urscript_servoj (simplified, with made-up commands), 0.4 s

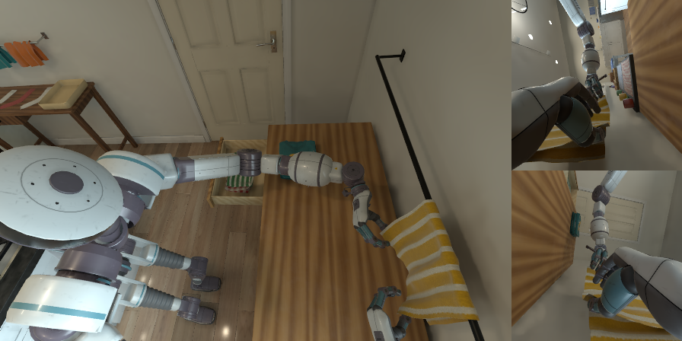R joints 91 34 -62 63 -33 54 30, 947 -75 992, 70 63 -33, -58 77 27, 35, tips 22 30 153, 30 86 154, 6 86 154. L joints 81 32 -40 65 -51 61 37, 944 132 992, 73 -60 -32, 54 80 -26, 36, tips 21 -30 153, 30 -86 155, 6 -87 154. Torso joints 434. Base. Camera 627 -219 1886, -15 57 -81, 99 10 -12
right: servoj([1.5891, 0.5929, -1.0808, 1.1036, -0.5738, 0.9502, 0.5223])
right: rq_move(179)
right: set_thumb([0.022, 0.030, 0.153])
right: set_index([0.030, 0.086, 0.154])
right: set_middle([0.006, 0.086, 0.154])
left: servoj([1.4101, 0.5667, -0.6987, 1.1346, -0.8961, 1.0649, 0.6512])
left: rq_move(179)
left: set_thumb([0.021, -0.030, 0.153])
left: set_index([0.030, -0.086, 0.155])
left: set_middle([0.006, -0.087, 0.154])
set_torso([0.434])
set_base([0.000, 0.000, 0.0000])

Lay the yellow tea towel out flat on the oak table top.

right: servoj([1.5908, 0.5900, -1.0792, 1.0906, -0.5729, 0.9595, 0.5182])
right: rq_move(194)
right: set_thumb([0.022, 0.035, 0.153])
right: set_index([0.030, 0.083, 0.154])
right: set_middle([0.006, 0.082, 0.154])
left: servoj([1.4139, 0.5631, -0.6981, 1.1211, -0.8949, 1.0720, 0.6450])
left: rq_move(195)
left: set_thumb([0.021, -0.035, 0.153])
left: set_index([0.030, -0.081, 0.155])
left: set_middle([0.006, -0.082, 0.154])
set_base([0.000, 0.000, 0.0001])
